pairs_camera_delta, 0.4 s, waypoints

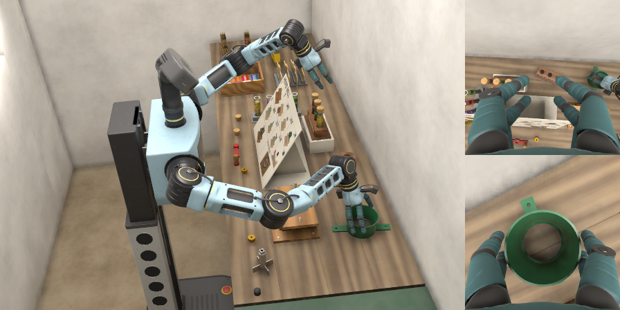R 442 212 1862, 39 81 44, -37 58 -73, 112, tips 19 -66 131, 19 66 131, -19 66 131, -19 -66 131. L 321 -269 1933, 56 62 54, 11 59 -80, 39, tips 19 27 131, 19 -28 131, -19 -27 131, -19 27 131. Base. Camera 2175, -8 -80 -60

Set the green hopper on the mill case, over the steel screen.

R: position x=+0 y=+1 z=+1 rotation rx=+0.4 ry=-0.3 rz=+0.1 grip=-18 thumb thumb_x=+0 thumb_y=+12 thumb_z=+0 index index_x=+0 index_y=-12 index_z=+0 middle middle_x=+0 middle_y=-12 middle_z=+0 ring ring_x=+0 ring_y=+12 ring_z=+0 | L: position x=-1 y=+0 z=-1 rotation rx=+0.0 ry=+0.1 rz=-0.2 thumb thumb_x=+0 thumb_y=+0 thumb_z=+0 index index_x=+0 index_y=+0 index_z=+0 middle middle_x=+0 middle_y=+0 middle_z=+0 ring ring_x=+0 ring_y=+0 ring_z=+0 | base forward=+0 left=+0 turn_left=+0.0
